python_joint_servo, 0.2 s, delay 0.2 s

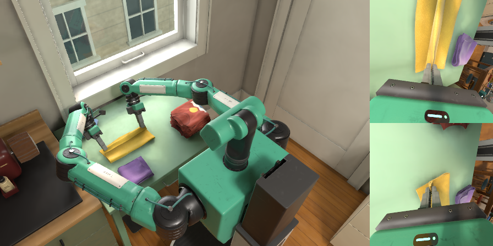R joints 85 3 -94 43 116 -105 -47, 656 -7 798, -54 9 -83, -84 -1 54, 5. L joints 93 24 -111 56 -53 103 -59, 649 214 799, -58 -12 -81, -81 1 58, 4. Torso joints 489. Base. Camera -248 470 1912, 51 -44 -74, -64 -77 1
right.servo_j([1.491, 0.045, -1.640, 0.743, 2.019, -1.834, -0.818])
right.gripper.move(0.005)
left.servo_j([1.622, 0.423, -1.937, 0.977, -0.927, 1.796, -1.032])
left.gripper.move(0.004)
torso.move(0.489)
base.move(0.000, 0.000, 0.000)

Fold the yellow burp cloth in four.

right.servo_j([1.460, -0.035, -1.646, 0.558, 2.019, -1.908, -0.905])
right.gripper.move(0.006)
left.servo_j([1.571, 0.356, -1.943, 0.836, -0.909, 1.881, -1.084])
left.gripper.move(0.000)
